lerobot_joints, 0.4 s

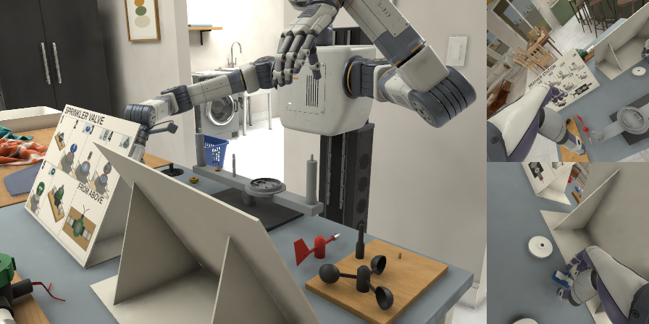R joints 73 33 -76 77 -110 54 -172, 679 -124 27, 0 0 -100, 81 58 0, 26, tips 15 18 124, 15 75 125, 6 44 74, -10 41 66, -21 39 60. L joints 84 52 -34 110 71 -115 41, 502 291 347, 0 0 -100, -100 0 0, 96, tips 15 12 123, 21 -106 124, 4 -106 125, -13 -107 122, -28 -104 102. Torso joints 605. Camera 1124 820 417, -63 -72 -29, -74 67 -3
{"right_j1.pos": 72.7, "right_j2.pos": 33.4, "right_j3.pos": -76.0, "right_j4.pos": 77.3, "right_j5.pos": -109.8, "right_j6.pos": 54.4, "right_j7.pos": -172.0, "right_grip.pos": 27, "right_thumb_x.pos": 15.2, "right_thumb_y.pos": 18.3, "right_thumb_z.pos": 124.5, "right_index_x.pos": 15.2, "right_index_y.pos": 75.3, "right_index_z.pos": 125.5, "right_middle_x.pos": 6.0, "right_middle_y.pos": 43.8, "right_middle_z.pos": 74.5, "right_ring_x.pos": -9.7, "right_ring_y.pos": 40.6, "right_ring_z.pos": 66.2, "right_little_x.pos": -21.2, "right_little_y.pos": 39.3, "right_little_z.pos": 59.8, "left_j1.pos": 83.9, "left_j2.pos": 51.7, "left_j3.pos": -34.4, "left_j4.pos": 109.9, "left_j5.pos": 70.9, "left_j6.pos": -115.2, "left_j7.pos": 41.2, "left_grip.pos": 100, "left_thumb_x.pos": 15.0, "left_thumb_y.pos": 12.0, "left_thumb_z.pos": 123.1, "left_index_x.pos": 21.1, "left_index_y.pos": -105.7, "left_index_z.pos": 124.2, "left_middle_x.pos": 4.0, "left_middle_y.pos": -106.2, "left_middle_z.pos": 125.3, "left_ring_x.pos": -12.6, "left_ring_y.pos": -106.9, "left_ring_z.pos": 121.5, "left_little_x.pos": -28.2, "left_little_y.pos": -104.4, "left_little_z.pos": 102.2, "t1.pos": 605.0}

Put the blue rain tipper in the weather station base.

{"right_j1.pos": 72.5, "right_j2.pos": 33.4, "right_j3.pos": -76.1, "right_j4.pos": 77.0, "right_j5.pos": -109.8, "right_j6.pos": 54.0, "right_j7.pos": -172.3, "right_grip.pos": 15, "right_thumb_x.pos": 15.2, "right_thumb_y.pos": 28.8, "right_thumb_z.pos": 124.5, "right_index_x.pos": 15.2, "right_index_y.pos": 66.3, "right_index_z.pos": 125.5, "right_middle_x.pos": 6.0, "right_middle_y.pos": 43.9, "right_middle_z.pos": 74.7, "right_ring_x.pos": -9.7, "right_ring_y.pos": 40.7, "right_ring_z.pos": 66.2, "right_little_x.pos": -20.6, "right_little_y.pos": 39.4, "right_little_z.pos": 59.5, "left_j1.pos": 83.9, "left_j2.pos": 51.7, "left_j3.pos": -34.4, "left_j4.pos": 109.9, "left_j5.pos": 70.9, "left_j6.pos": -115.2, "left_j7.pos": 41.2, "left_grip.pos": 100, "left_thumb_x.pos": 15.0, "left_thumb_y.pos": 12.0, "left_thumb_z.pos": 123.1, "left_index_x.pos": 21.1, "left_index_y.pos": -105.7, "left_index_z.pos": 124.2, "left_middle_x.pos": 4.0, "left_middle_y.pos": -106.2, "left_middle_z.pos": 125.3, "left_ring_x.pos": -12.6, "left_ring_y.pos": -106.9, "left_ring_z.pos": 121.5, "left_little_x.pos": -28.2, "left_little_y.pos": -104.4, "left_little_z.pos": 102.2, "t1.pos": 605.0}
